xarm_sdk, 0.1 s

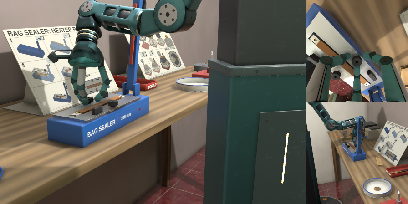R 278 348 82, 0 1 -100, 95 -32 0, 36, tips 0 -26 152, 23 13 153, -22 13 152. Base. Camera -702 353 326, 95 -19 -26, -20 -98 0
arm.set_servo_cartesian([277.9, 348.0, 82.1, -179.8, -0.3, 71.2])
arm.set_gripper_position(206)
arm.move_thumb(0.0, -26.1, 152.5)
arm.move_index(23.1, 13.3, 153.1)
arm.move_middle(-22.3, 12.9, 152.3)
base.move(0.0, 0.0, 0.0)

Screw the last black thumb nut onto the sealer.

arm.set_servo_cartesian([278.2, 347.9, 82.1, -179.8, 0.0, 70.9])
arm.set_gripper_position(198)
arm.move_thumb(0.0, -24.7, 152.5)
arm.move_index(21.1, 12.4, 152.1)
arm.move_middle(-21.4, 12.3, 152.3)
